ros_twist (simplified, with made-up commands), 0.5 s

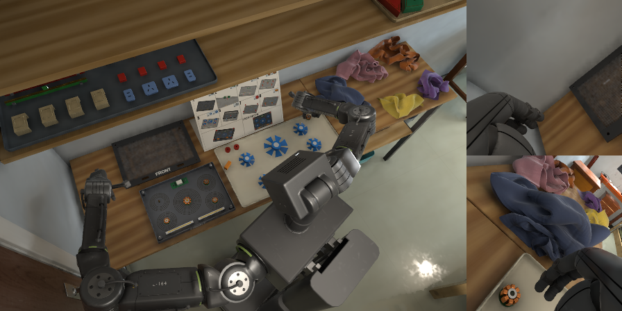R 366 -619 66, 0 0 -100, -33 -94 0, 36, tips 12 15 104, 20 63 105, 5 63 105, -8 34 56, -18 33 50. L 599 277 284, 0 0 -100, -97 26 0, 81, tips 13 10 103, 18 -89 104, 3 -90 105, -11 -90 102, -24 -88 86. Base. Camera 11 319 1362, 31 -36 -88, -71 -71 4

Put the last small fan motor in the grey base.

right_twist: {linear: {x: 0.001, y: -0.006, z: -0.007}, angular: {x: 0.00, y: 0.00, z: 0.00}}
right_gripper: {position: 0.036}
right_thumb: {thumb_x: 0.000, thumb_y: 0.000, thumb_z: 0.000}
right_index: {index_x: 0.000, index_y: 0.000, index_z: 0.000}
right_middle: {middle_x: 0.000, middle_y: 0.000, middle_z: 0.000}
right_ring: {ring_x: 0.000, ring_y: 0.000, ring_z: 0.000}
right_little: {little_x: 0.000, little_y: 0.000, little_z: 0.000}
left_twist: {linear: {x: 0.000, y: 0.000, z: 0.000}, angular: {x: 0.00, y: 0.00, z: 0.00}}
left_gripper: {position: 0.081}
left_thumb: {thumb_x: 0.000, thumb_y: 0.000, thumb_z: 0.000}
left_index: {index_x: 0.000, index_y: 0.000, index_z: 0.000}
left_middle: {middle_x: 0.000, middle_y: 0.000, middle_z: 0.000}
left_ring: {ring_x: 0.000, ring_y: 0.000, ring_z: 0.000}
left_little: {little_x: 0.000, little_y: 0.000, little_z: 0.000}
cmd_vel: {linear: {x: 0.000, y: 0.000}, angular: {z: 0.000}}
